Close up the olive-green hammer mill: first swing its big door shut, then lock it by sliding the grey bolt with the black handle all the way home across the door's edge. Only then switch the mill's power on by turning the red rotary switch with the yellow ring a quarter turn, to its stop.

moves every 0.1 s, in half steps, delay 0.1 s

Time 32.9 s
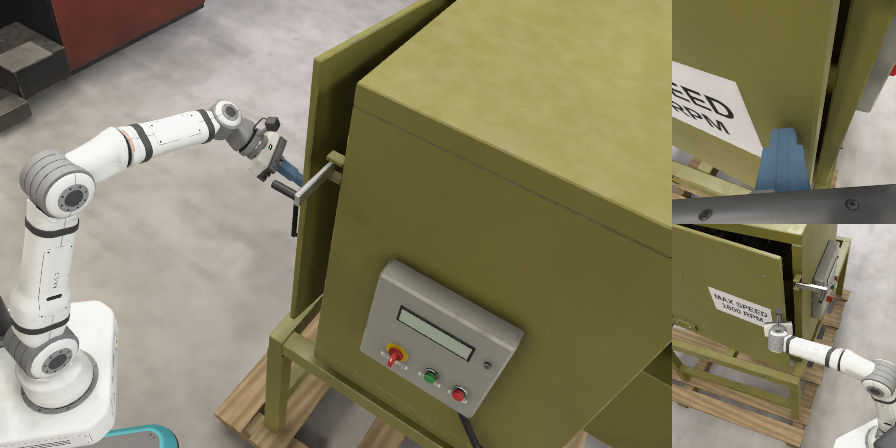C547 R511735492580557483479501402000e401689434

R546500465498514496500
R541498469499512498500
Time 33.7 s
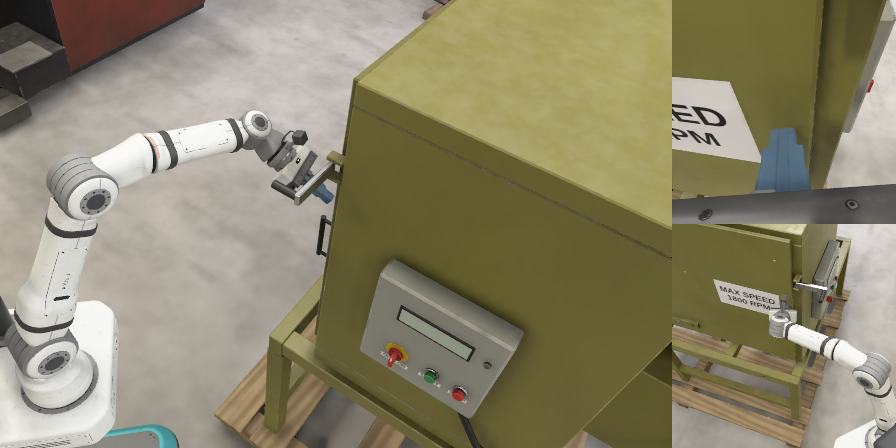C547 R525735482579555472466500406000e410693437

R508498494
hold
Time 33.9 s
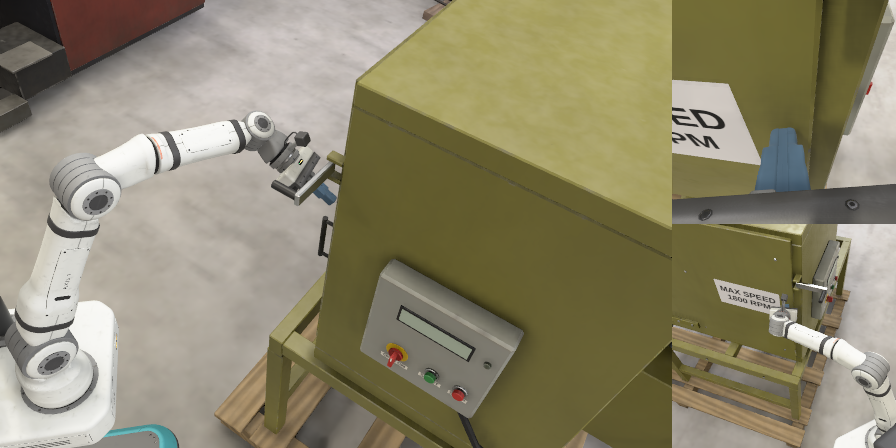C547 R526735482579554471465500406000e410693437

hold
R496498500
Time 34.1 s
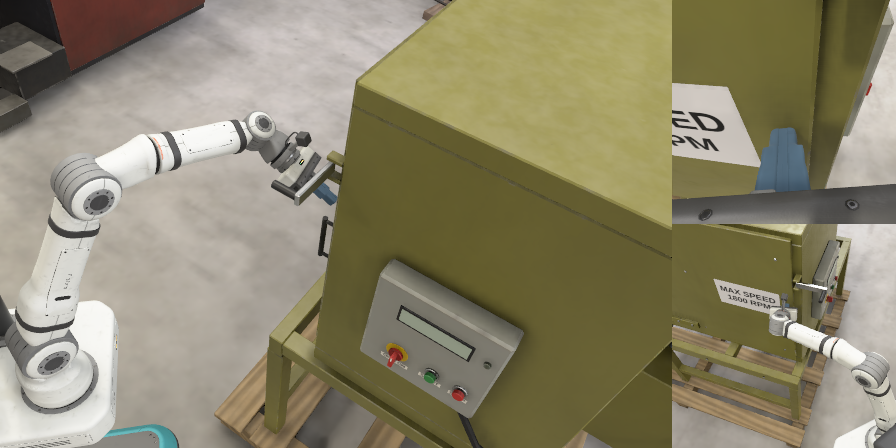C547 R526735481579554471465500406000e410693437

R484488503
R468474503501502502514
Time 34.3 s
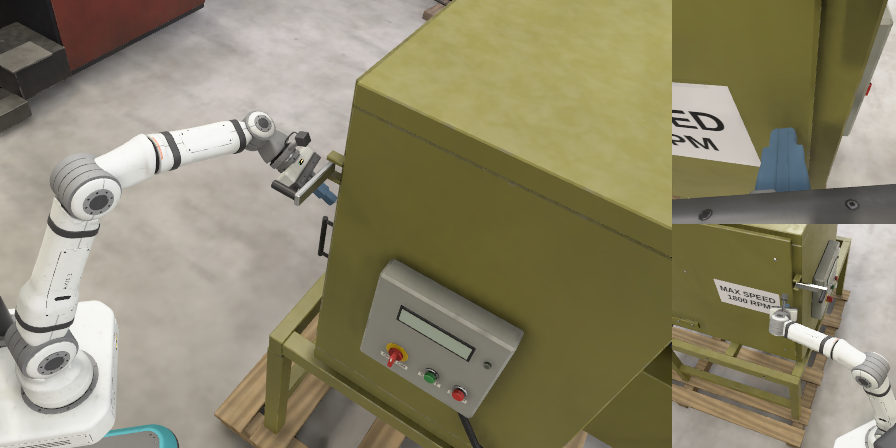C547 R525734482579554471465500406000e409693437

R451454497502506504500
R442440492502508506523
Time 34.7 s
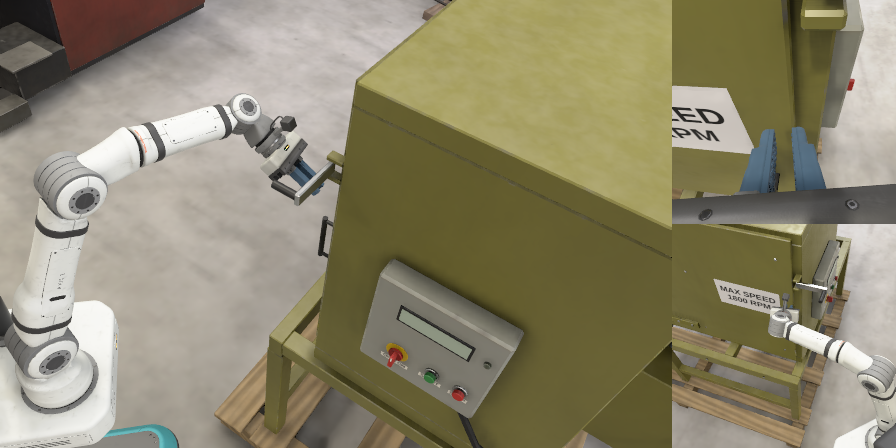C547 R513723480575558468461500408022e403690433

R438422472503512507500
R441422469502512506511
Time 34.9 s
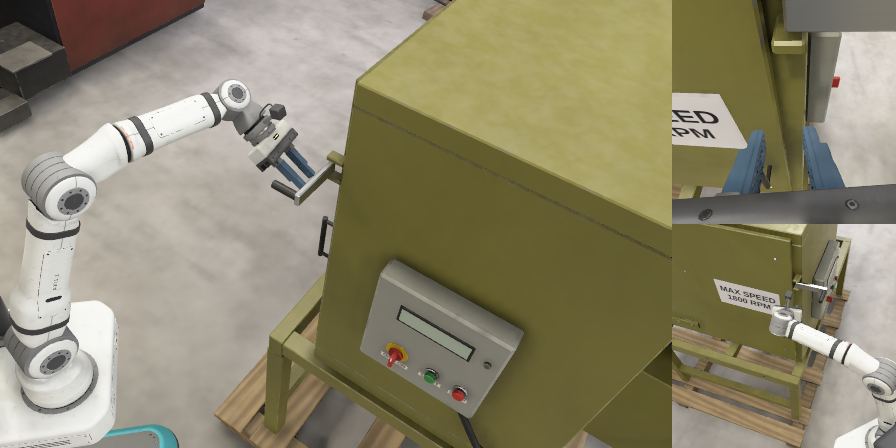C547 R507714478573560466457500410033e400688431

R444422466502512506500
R447422458502512504504
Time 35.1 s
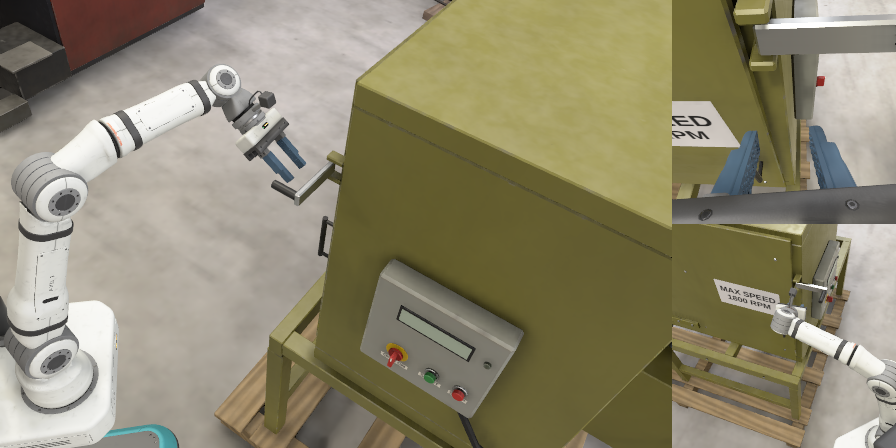C547 R501706474570561463453500412042e397687429

R452428449502512504500
R458438444501512502500
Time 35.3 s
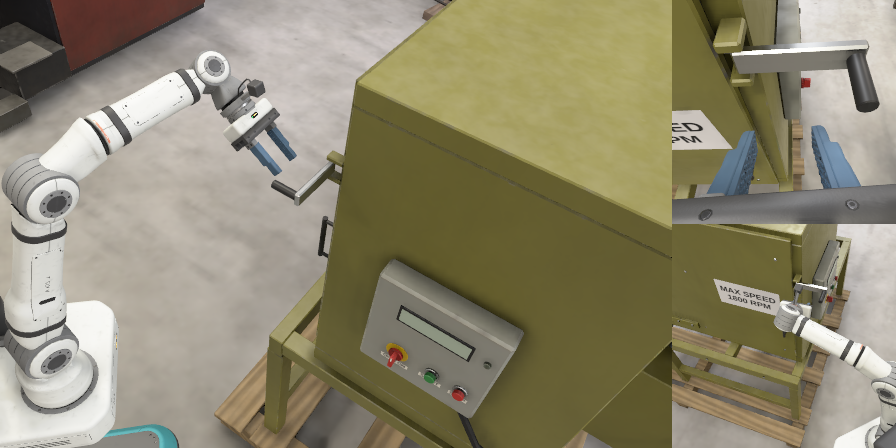C547 R495698469568562461450500413045e394686426

R474454439501510502500
R488470438500506500500
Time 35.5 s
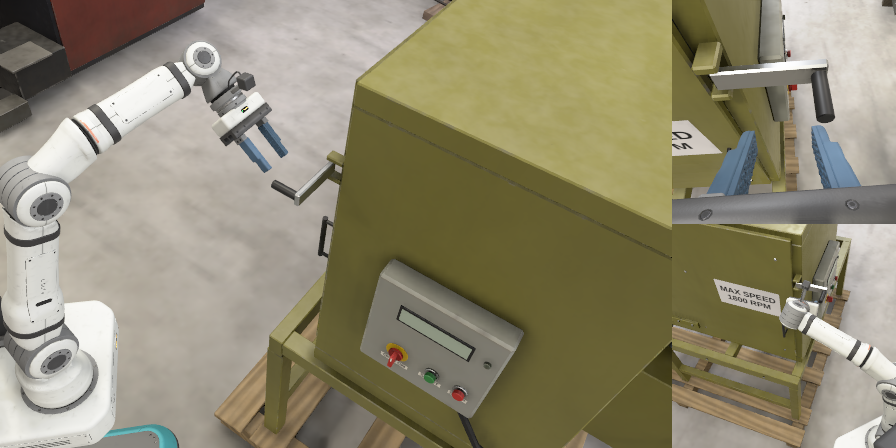C547 R492693463566563459447500415045e392685423

R497486447500504500500
R497494462
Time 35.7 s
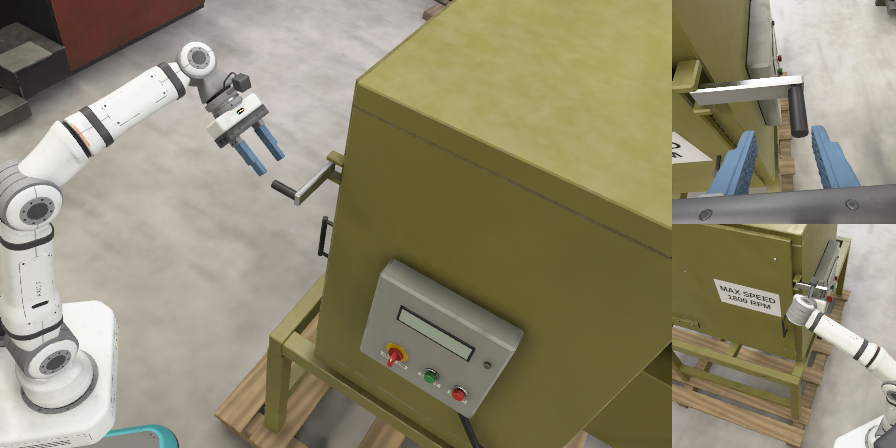C547 R492691457565563458445501416045e390685420

R497500484
hold
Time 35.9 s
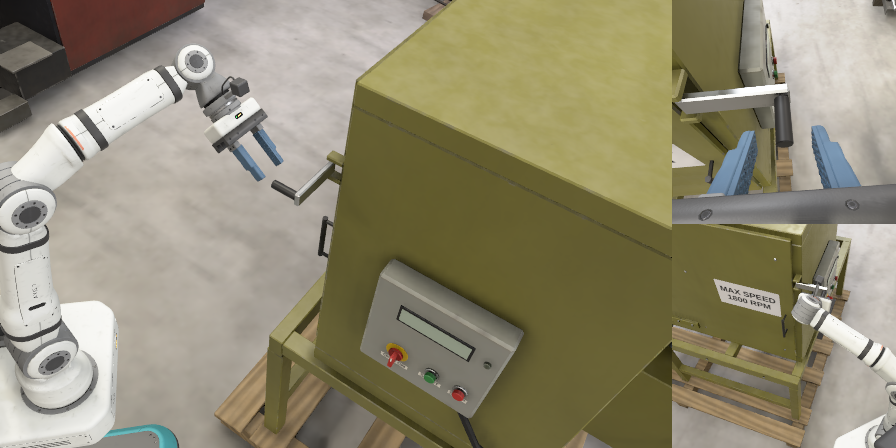C547 R491691455565563458445500416045e389684419

hold
hold
R507512495
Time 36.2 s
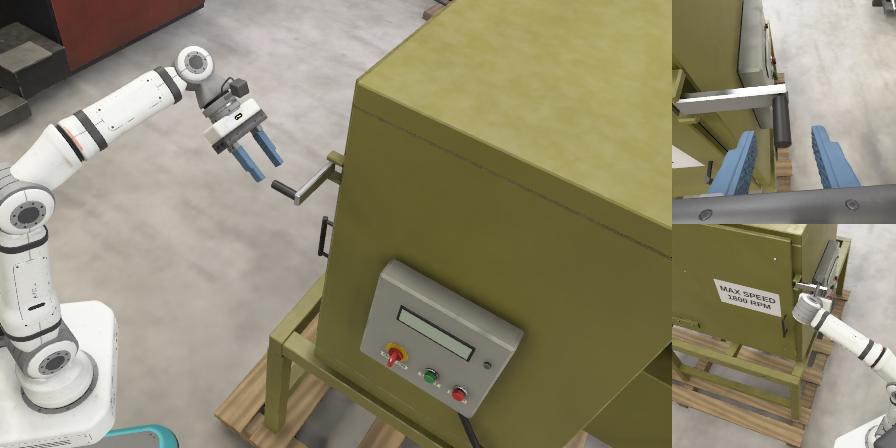C547 R491691455565563458445500416045e389684419

R518526490
R525536487
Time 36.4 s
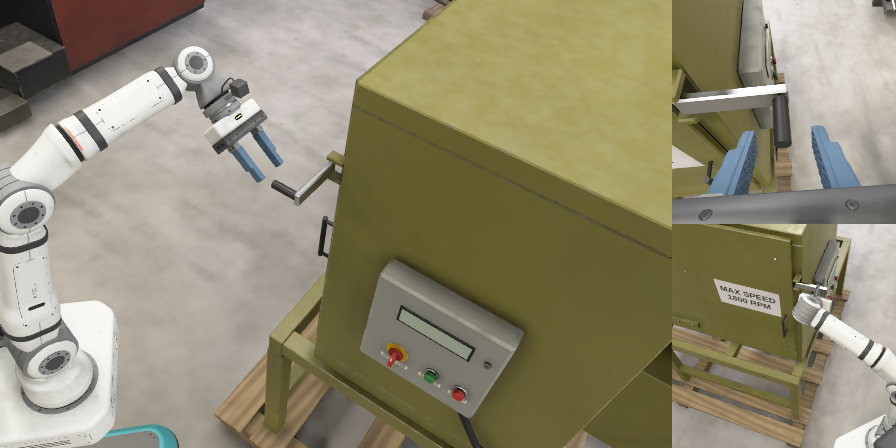C547 R492693454565563458445500416045e389684418

R529536487500500500495
R529534485
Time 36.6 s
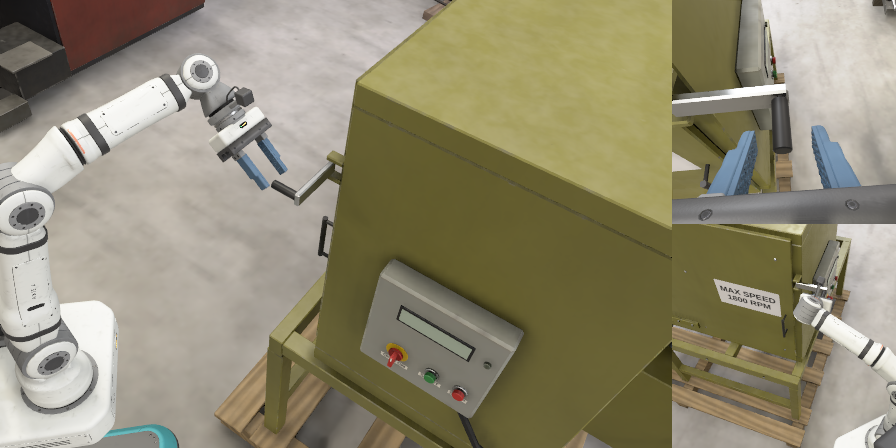C547 R495697453565563457445500416045e389684418

R524528485
R520522487
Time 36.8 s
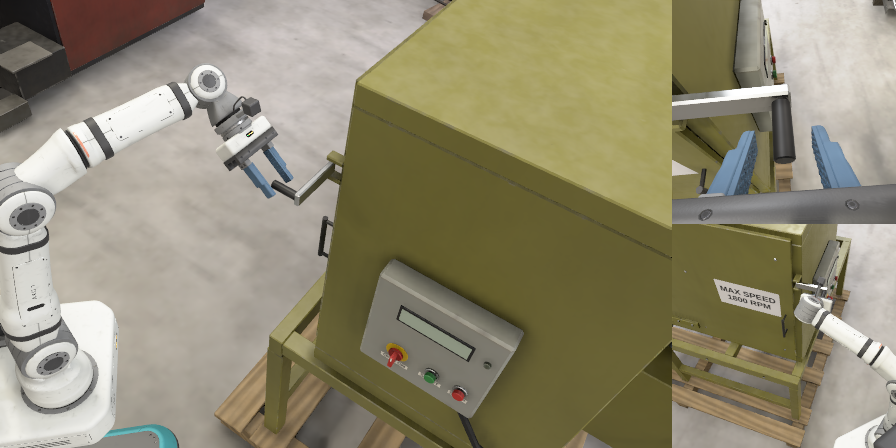C547 R498700451565563457445500416040e390684418

R515516489
R510510493
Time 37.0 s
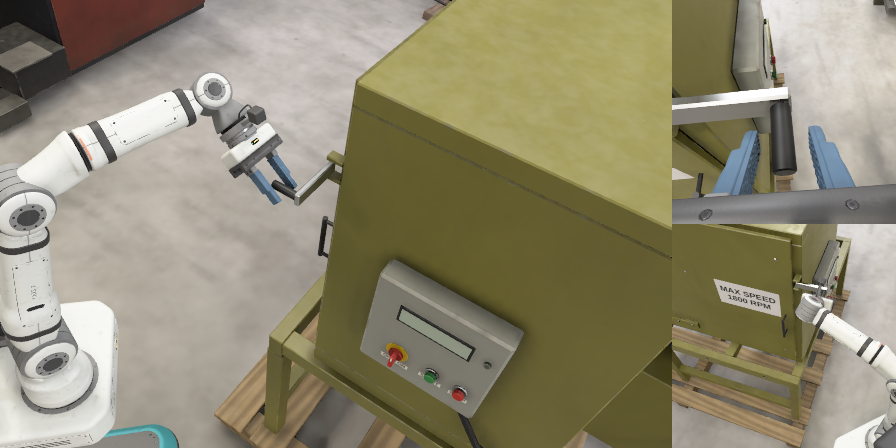C547 R500703450565563457445500416040e390684418

hold
hold
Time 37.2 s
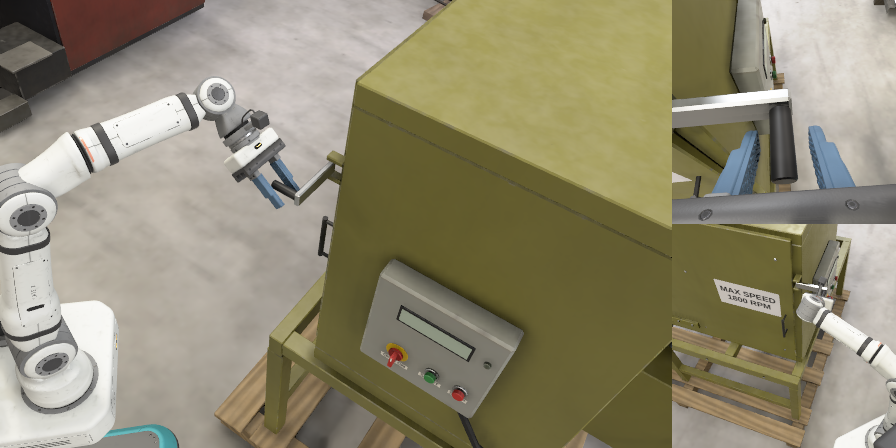C547 R501703449565563458445500416040e390684418

R498498501500500500460
hold
hold
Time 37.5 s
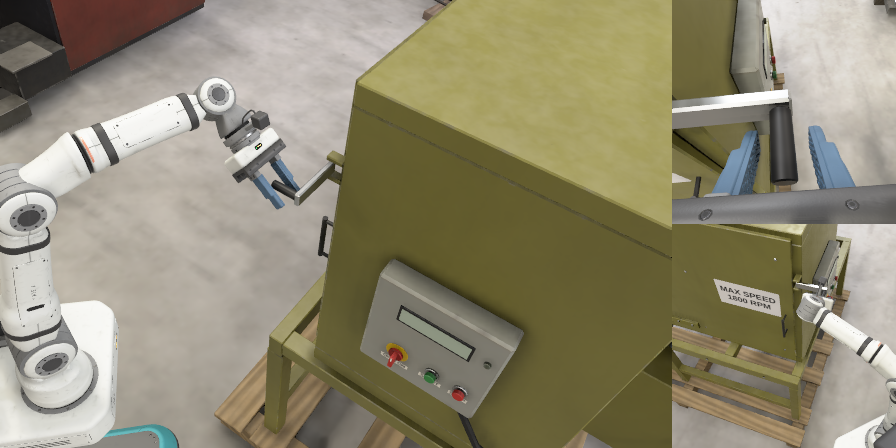C547 R501703449565563458445500416040e390684418

hold
hold
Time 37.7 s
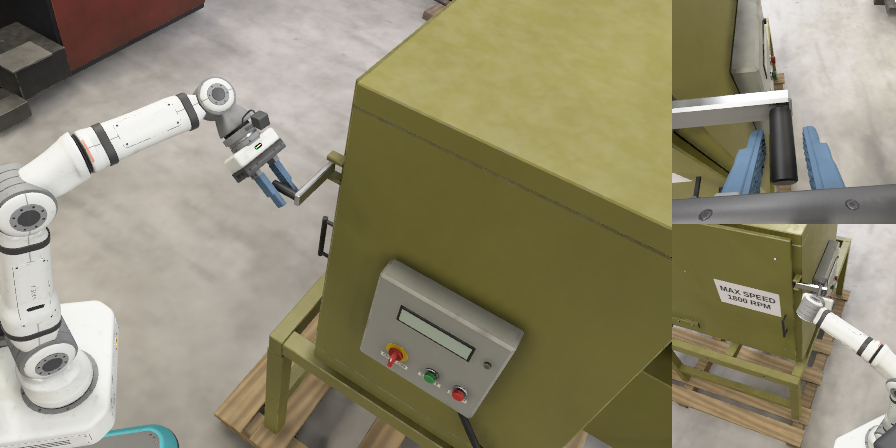C547 R501703449565563458445500416022e390684418

hold
hold
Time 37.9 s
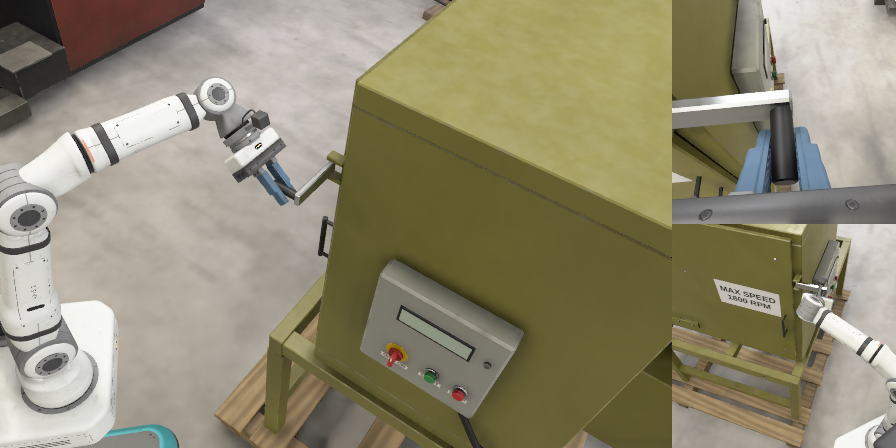C547 R501703449565563458446500416017e390684418

hold
R501500502
R509500516
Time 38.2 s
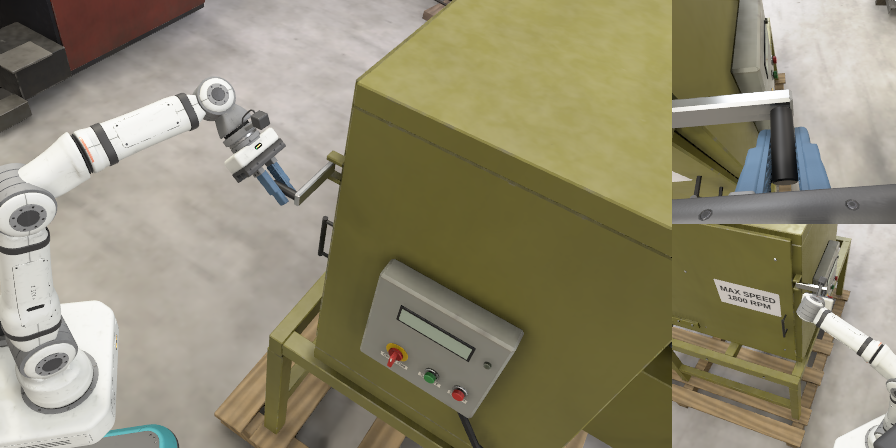C547 R501703449565563458446500416017e390684418

R521500532
R531500547
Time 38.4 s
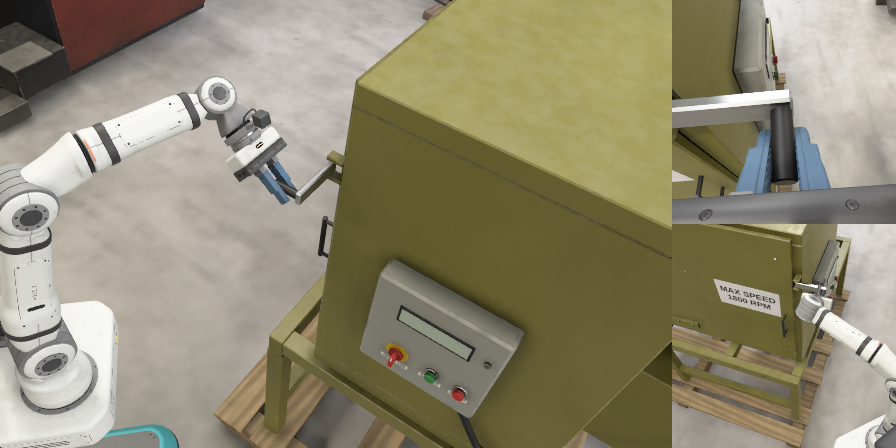C547 R503703452565563458446500416017e393685420

R534500553
R532500549
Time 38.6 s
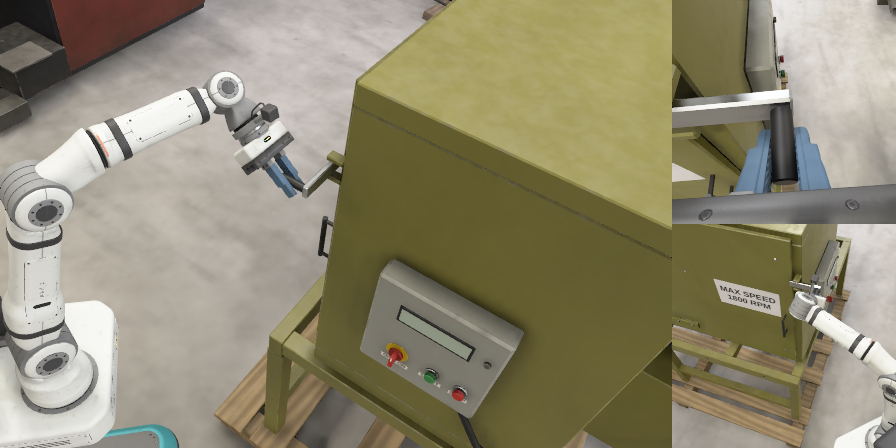C547 R506703458565563458446500416017e398686425

R531500546
R525500537
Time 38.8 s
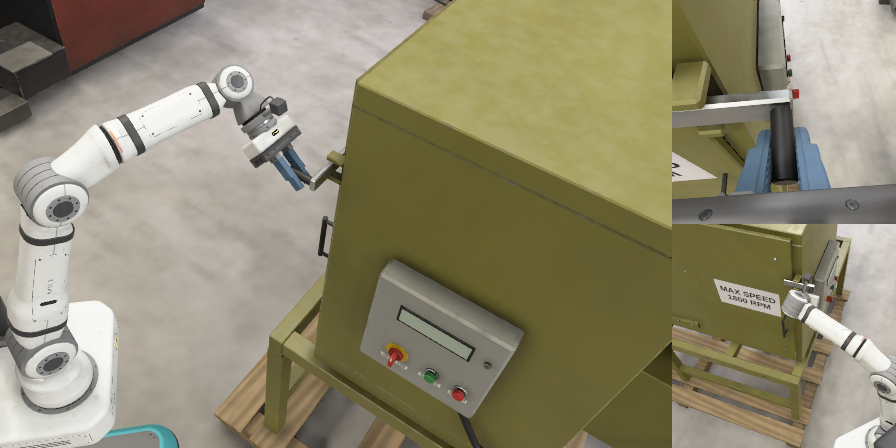C547 R509703463565563458446500416017e402688429

R519500529
R515500520
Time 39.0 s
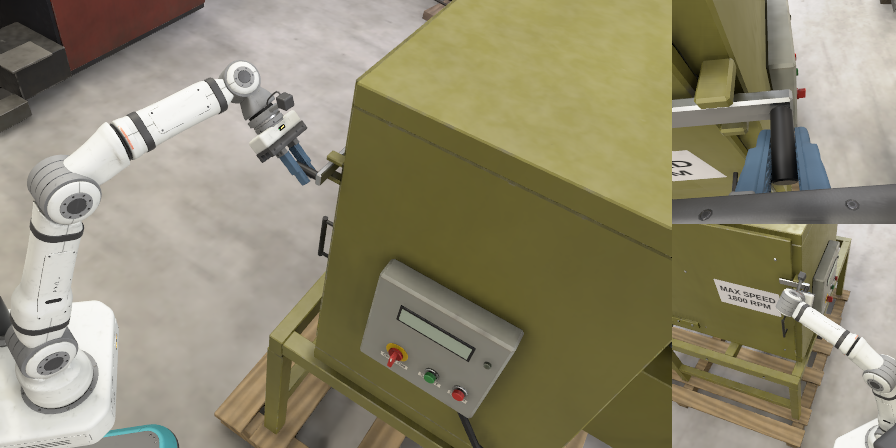C547 R511703466565563458446500416017e405690432

R511500515
R508500508
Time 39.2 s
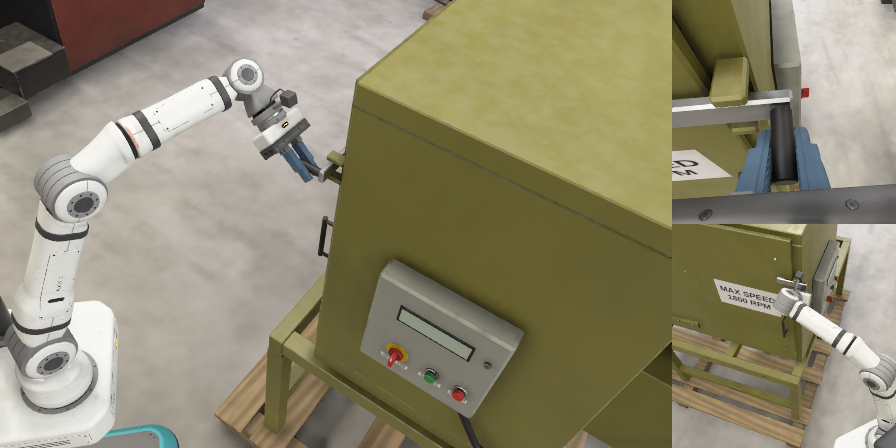C547 R512703467565563458446500416017e406690433

hold
hold
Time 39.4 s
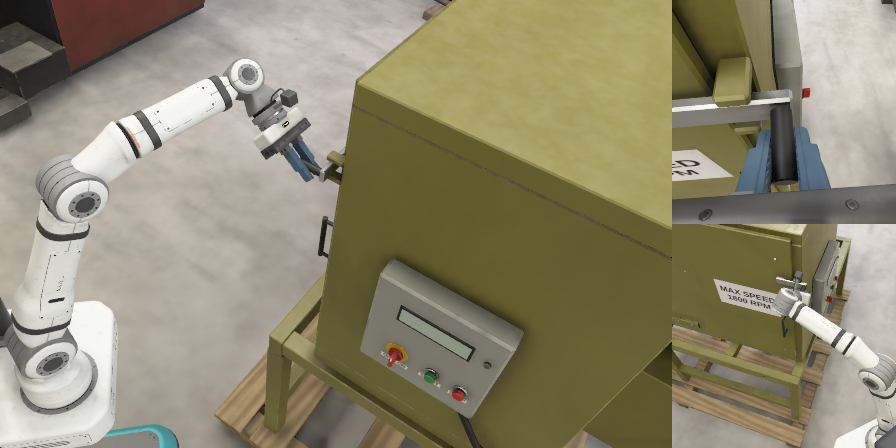C547 R512703467565563458446500416017e406691433

R503502503500500500500
hold
hold
hold
R503500501
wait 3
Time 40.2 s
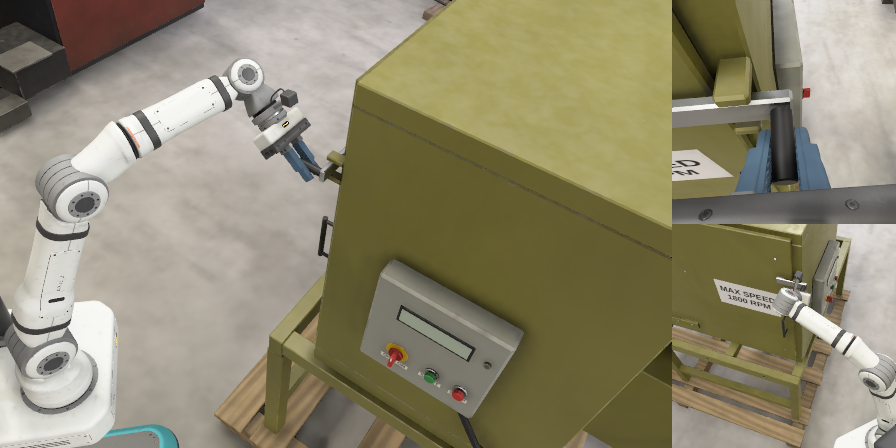C547 R512703467565563458446500416017e406690433

R503500501500500500519
hold
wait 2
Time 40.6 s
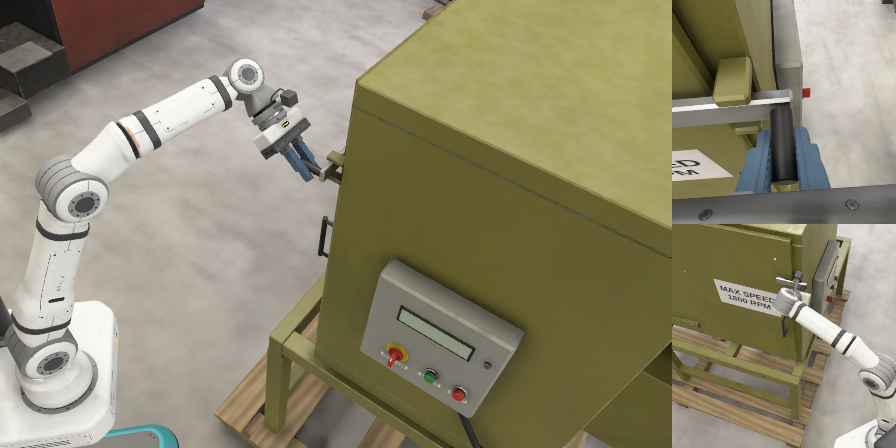C547 R513703467565563458446500416024e406690433

hold
R497500499
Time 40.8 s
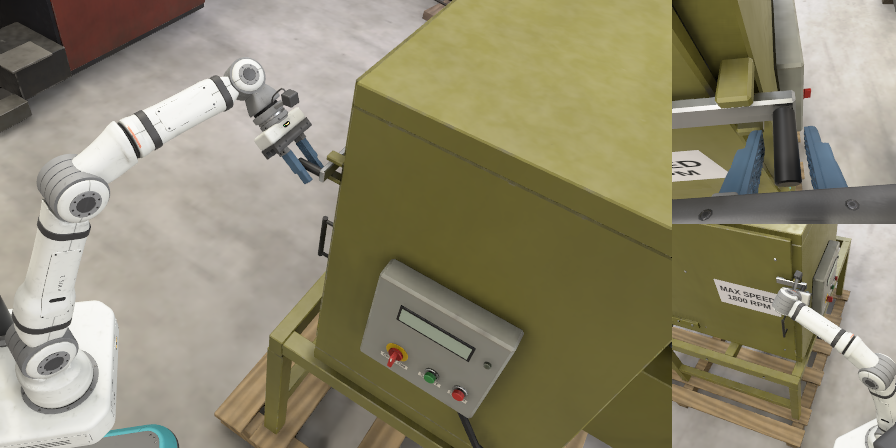C547 R513703467565563458446500416036e406690433

R496498502
R487486510500502500500
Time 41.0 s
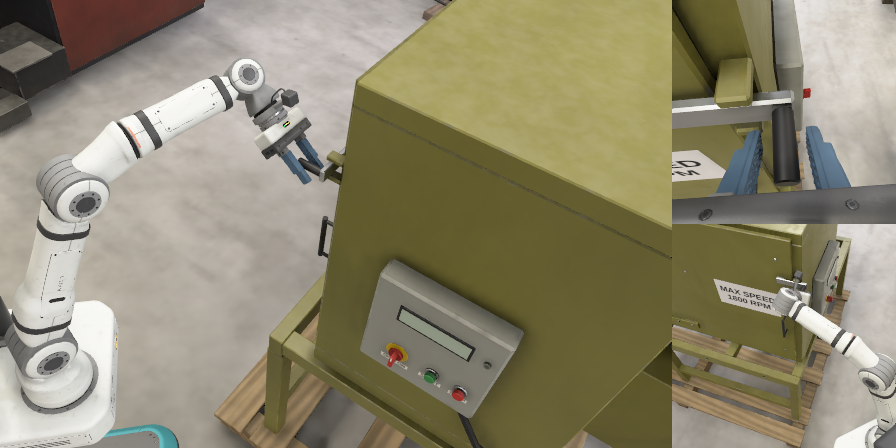C547 R513703467565563458446500416036e406690433

R475472517499502498504
R461464521
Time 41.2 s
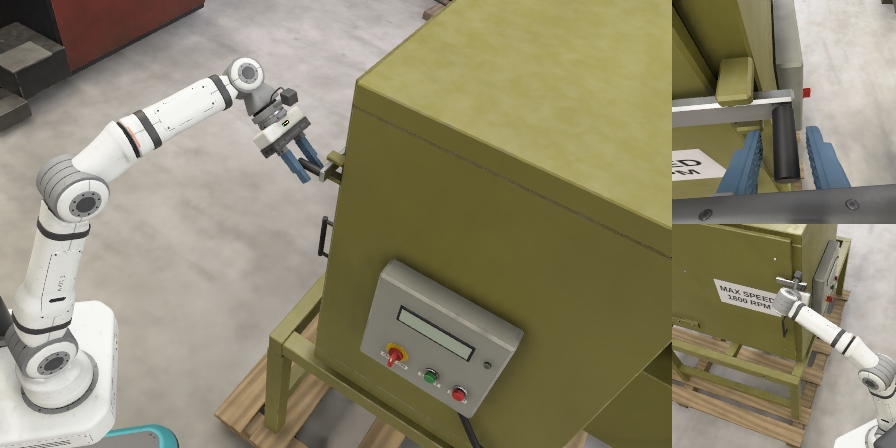C547 R511702469565563458445500416036e406691434

R454464515500498500500
R449468494499490498500
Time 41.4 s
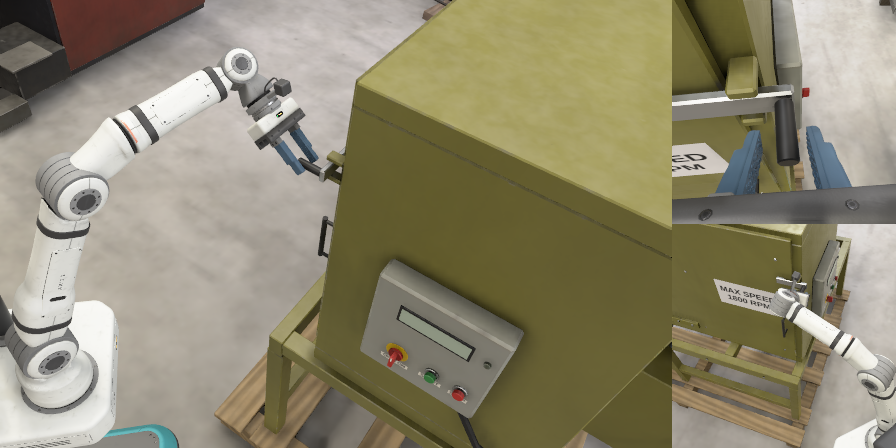C547 R507698471565563457445500416040e404690434

R451476471496482495500
R455494447497474493500
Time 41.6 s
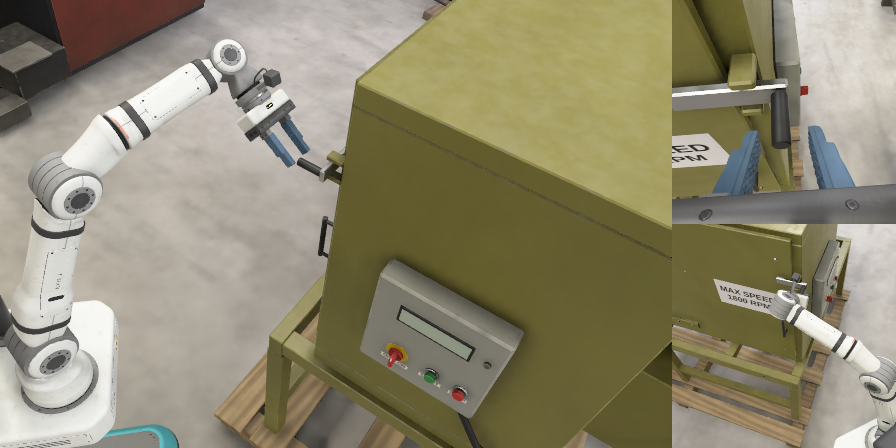C547 R502695470568562460449500414040e397687428

R472516436496468491500
R497540432498466490500
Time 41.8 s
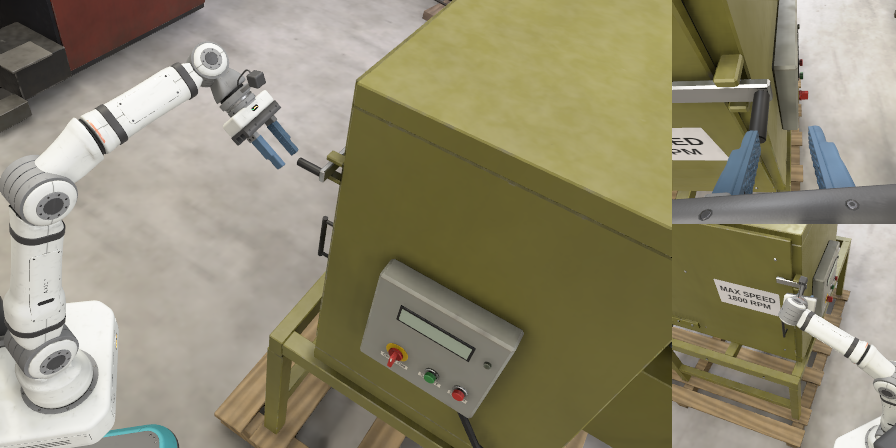C547 R497695464574559466458500409040e388684418

R517556434497466488500
R533566440497468488500
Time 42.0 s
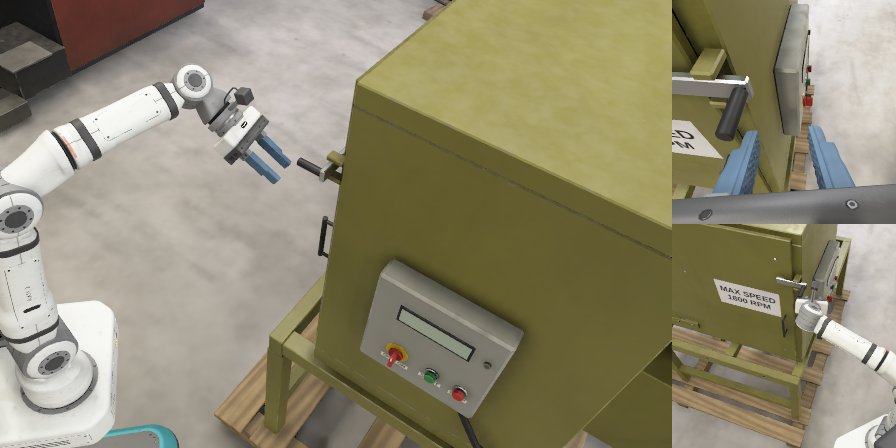C547 R498700457580555475470501405040e380683410

R542572447500468489500
R548576451500470489500
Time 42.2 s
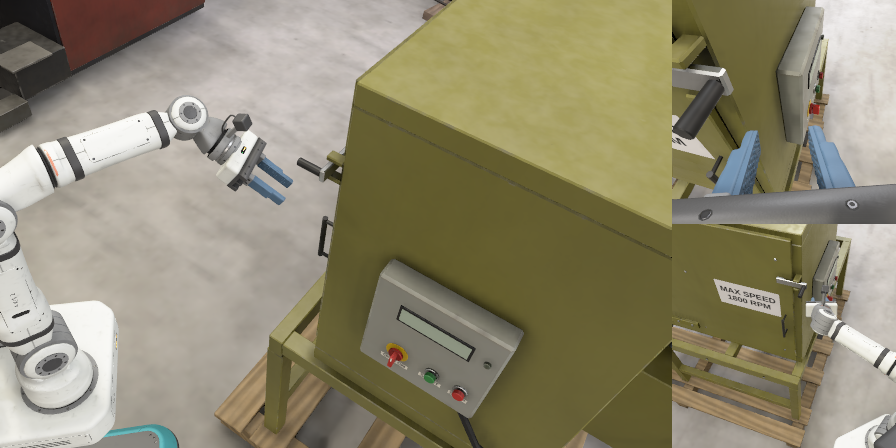C547 R501707451584552484481501402040e374683406

R554576453500472489500
R554576455502474488500
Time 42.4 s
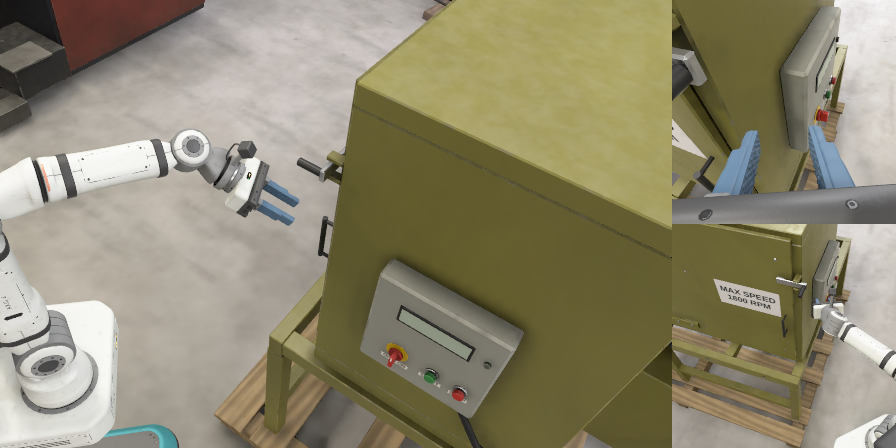C547 R506715445587548494492501400040e373683406

R555576456502474488500
R555576456502472488500
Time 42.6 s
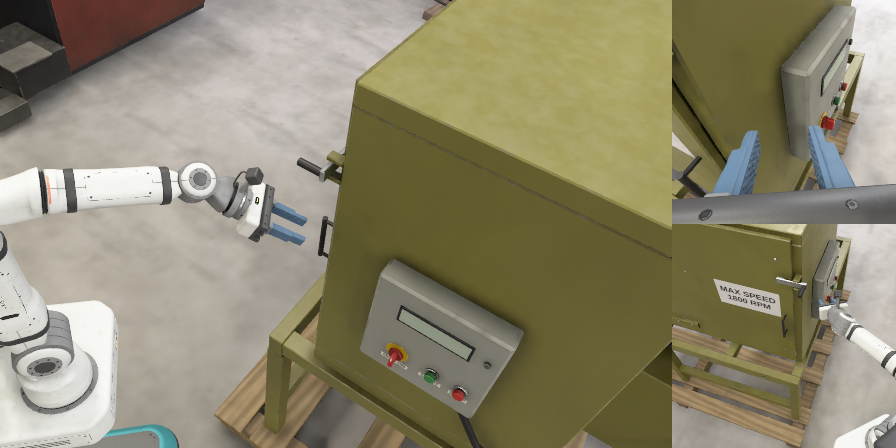C547 R512723441589545503502502400040e374683407

R557576456502472488500
R557576456502472490500
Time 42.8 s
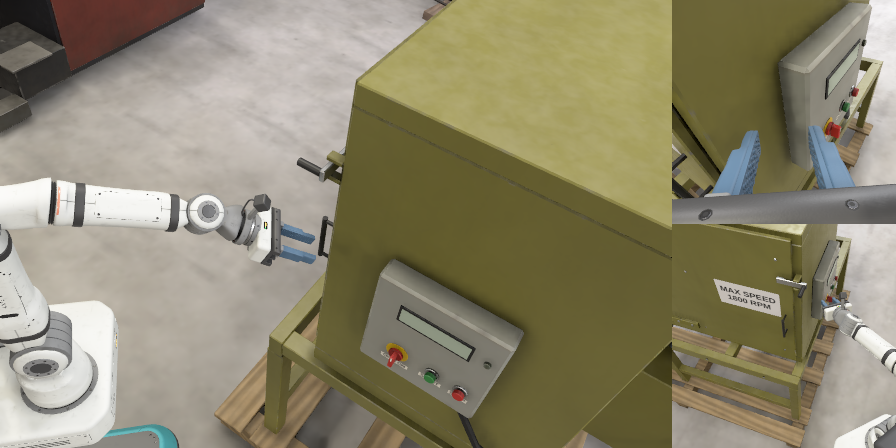C547 R518731436590541512512502401040e379683409

R557574456503470488500
R557572456505470487500
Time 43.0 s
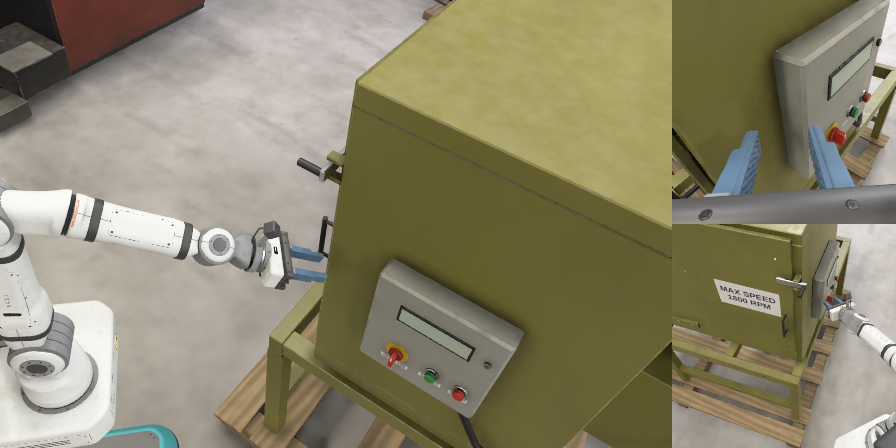C547 R524740432590538522523503403040e387684409

R555572456506470489500
R555572456506470489500
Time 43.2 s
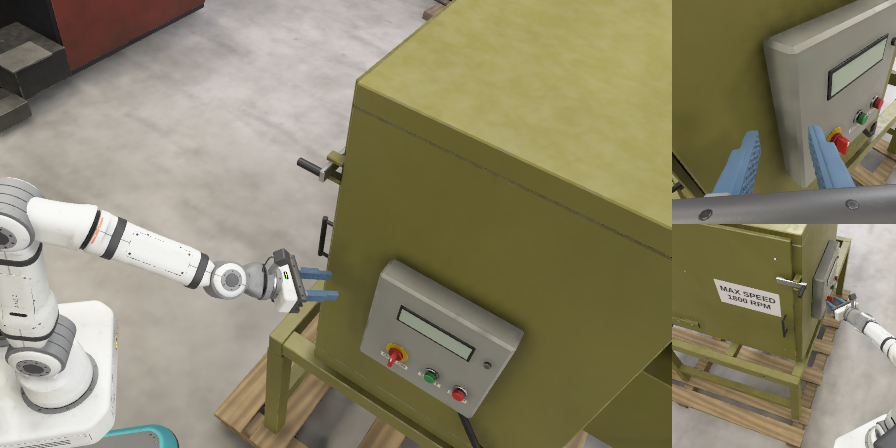C547 R529747427588533533534503406040e398685408

R553572457507468486500
R553572457509468485500
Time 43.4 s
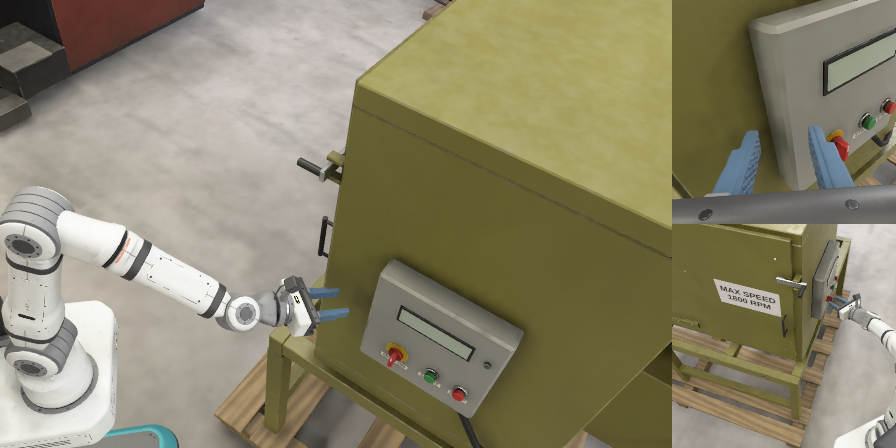C547 R535755422585529543544504410040e410689404

R551570456511468484500
R550570459511468484500
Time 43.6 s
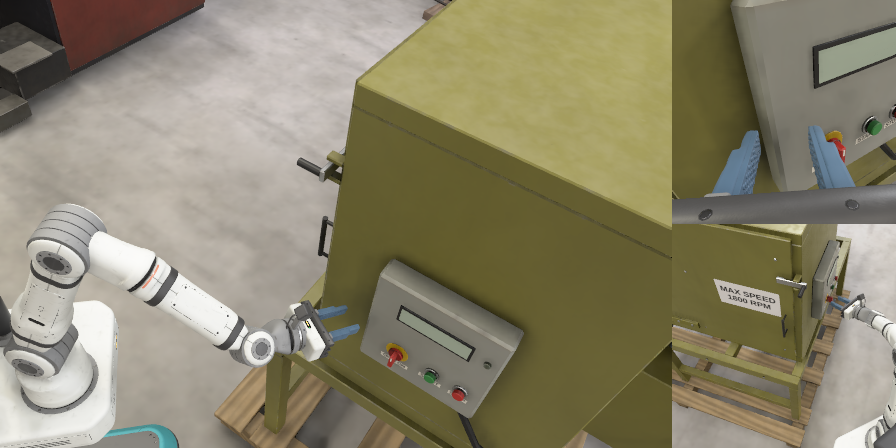C547 R541762418581523554555504416040e423695398

R548572460511468484500
R549572461511468484500
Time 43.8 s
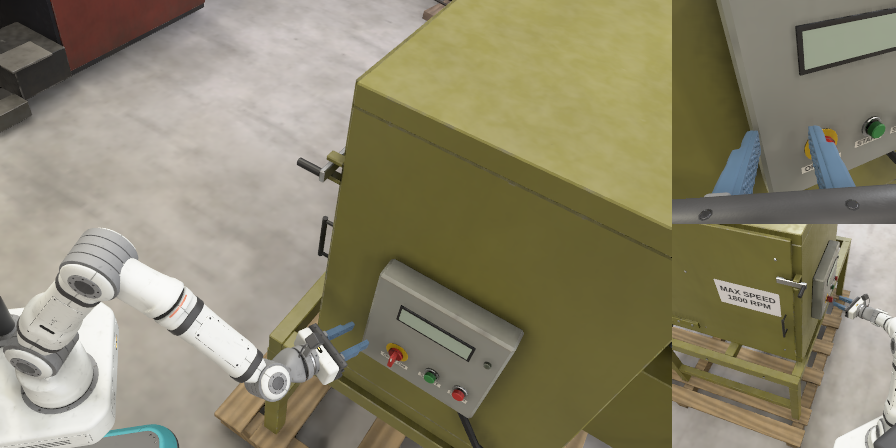C547 R546770413575516564564504424040e435703392

R546570465511468484500
R539562470510472487500
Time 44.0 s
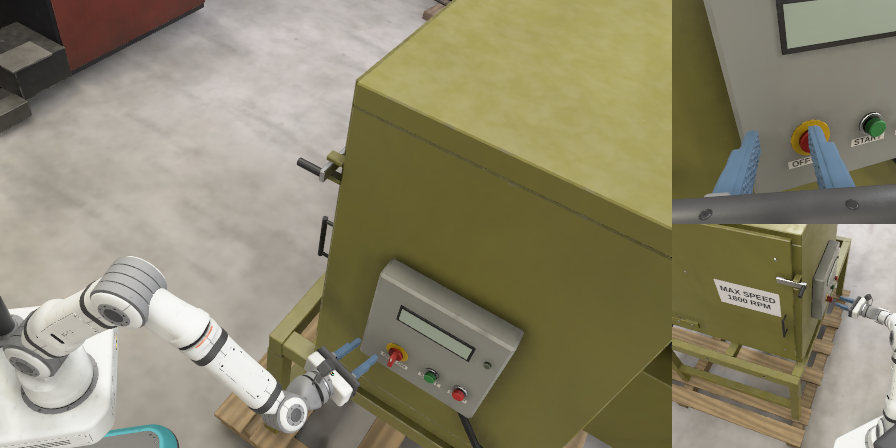C547 R551778409568509573573503432040e446714386

R533550475509478490500
R523536483505484491500
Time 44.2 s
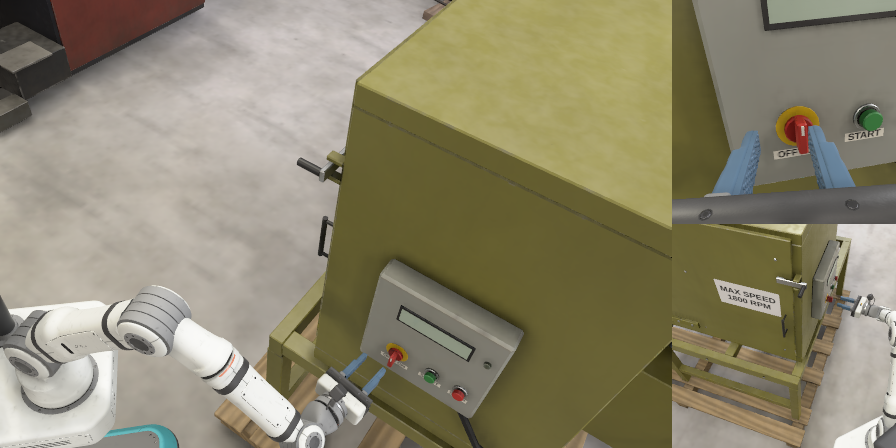C547 R555784406560504580580502440040e453723381

R515524489504490494500
R507512495
